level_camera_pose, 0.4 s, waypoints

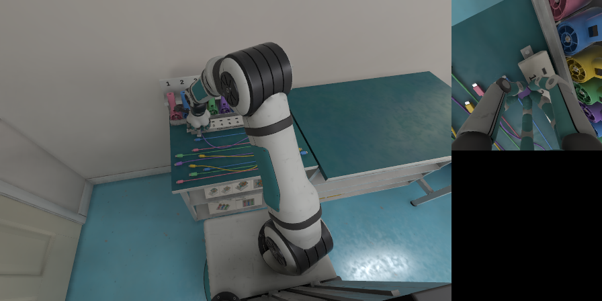R -126 699 607, -8 97 22, 93 0 35, 12, tips 0 -15 146, 19 -6 144, 8 11 146, -7 12 145, -23 -7 144. Base. Head -10 56. Camera 756, 0 83 56, 100 0 0
R468675402492597522593500535012t500500500i500500500m500500500r500500500l500500500 B500500500 E500500

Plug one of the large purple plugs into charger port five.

R466675404492597523593500536000t500514492i486504492m490484488r509485489l516505492
